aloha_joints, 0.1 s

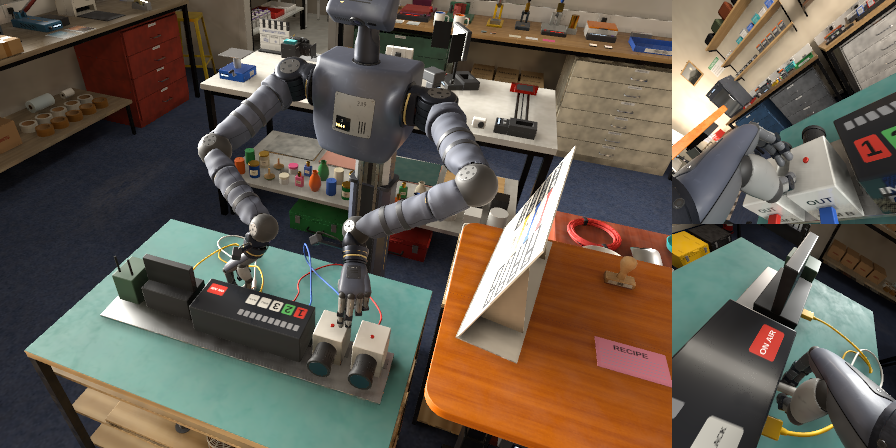R joints 65 20 -92 80 49 -91 157, 563 -105 47, 18 27 -95, 7 -96 -26, 4, tips 11 39 122, 16 59 125, 4 55 123, -10 43 56, -22 42 51. L joints 86 36 -125 109 -163 82 -54, 568 207 119, 32 13 -94, -86 -38 -35, 15, tips 15 -32 123, 24 -62 125, 6 -62 126, -10 -40 66, -21 -39 60. Torso joints 792. Base. Camera 1264 496 979, -72 -34 -60, -45 89 4
[1.502, 0.621, -2.183, 1.900, -2.851, 1.425, -0.950, 0.16, 0.015, -0.032, 0.123, 0.024, -0.062, 0.125, 0.006, -0.062, 0.126, -0.010, -0.040, 0.066, -0.021, -0.039, 0.060, 1.134, 0.344, -1.607, 1.399, 0.855, -1.585, 2.735, 0.04, 0.011, 0.039, 0.122, 0.016, 0.059, 0.125, 0.004, 0.055, 0.123, -0.010, 0.043, 0.056, -0.022, 0.042, 0.051, 0.792, 0.000, 0.000, 0.000]

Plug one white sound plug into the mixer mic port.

[1.484, 0.611, -2.191, 1.882, -2.855, 1.415, -0.945, 0.40, 0.017, -0.009, 0.126, 0.024, -0.063, 0.125, 0.006, -0.062, 0.126, -0.010, -0.040, 0.066, -0.021, -0.039, 0.060, 1.140, 0.340, -1.608, 1.389, 0.868, -1.590, 2.705, 0.19, 0.013, 0.032, 0.123, 0.021, 0.064, 0.125, 0.005, 0.065, 0.125, -0.010, 0.041, 0.061, -0.021, 0.040, 0.055, 0.791, 0.000, 0.000, 0.000]
